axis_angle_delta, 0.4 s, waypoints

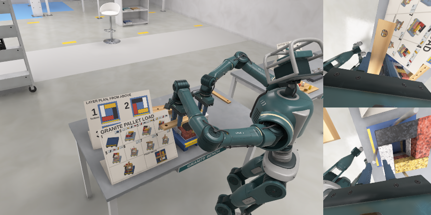R 425 56 250, 2 1 -100, 89 -46 1, 32. L 479 284 299, 0 1 -100, 90 -44 0, 35. Base. Camera 91 1178 1034, 39 -73 -56, -86 -50 5

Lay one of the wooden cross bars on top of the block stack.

right position: 0.2 -0.2 3.4; rotation: 0.03 0.01 -1.00 14.1; gripper: 5.6
left position: 0.0 0.0 0.1; rotation: -0.16 -0.02 -0.99 0.6; gripper: 0.0
base: 0.0 0.0 0.0
